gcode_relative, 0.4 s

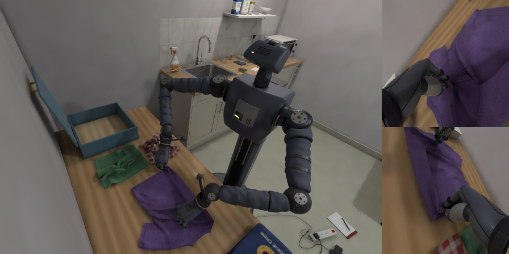R 468 -217 832, 0 0 -100, 78 62 0, 0, tips 13 49 122, 22 51 126, 4 48 125, -13 49 122, -28 51 109. L 584 75 838, 0 0 -100, -90 44 0, 0, tips 12 -47 123, 23 -52 126, 4 -53 126, -13 -48 122, -28 -50 110. Base. Camera 890 327 1690, -58 -52 -62, -71 69 9

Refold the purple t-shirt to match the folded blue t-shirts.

T1 G91 G1 X6.5 Y-0.9 Z0.5 A0.0 B0.0 C0.0 S34.3
T1 M100 (thumb) -2.7 -41.8 11.6
T1 M100 (index) 0.8 30.7 5.2
T1 M100 (middle) -0.7 19.1 2.1
T1 M100 (ring) 0.0 13.3 -0.1
T1 M100 (little) 1.2 14.4 -1.0
T2 G91 G1 X6.4 Y-0.5 Z0.3 A0.0 B0.0 C0.0 S34.6
T2 M100 (thumb) -1.8 41.0 12.1
T2 M100 (index) 1.2 -30.1 4.9
T2 M100 (middle) -0.5 -20.7 3.0
T2 M100 (ring) 0.4 -12.7 -1.1
T2 M100 (little) 0.9 -13.9 -0.9
